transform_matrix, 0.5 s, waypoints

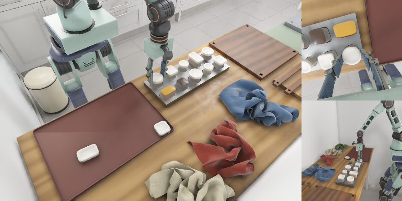R 412 149 75, 0 0 -100, 0 -100 0, 58. Base. Camera 868 -256 669, -48 40 -78, 62 79 2
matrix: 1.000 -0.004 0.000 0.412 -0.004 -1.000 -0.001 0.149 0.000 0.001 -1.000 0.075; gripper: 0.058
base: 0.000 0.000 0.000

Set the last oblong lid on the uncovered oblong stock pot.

matrix: 1.000 -0.004 0.000 0.412 -0.004 -1.000 -0.002 0.149 0.000 0.002 -1.000 0.078; gripper: 0.069
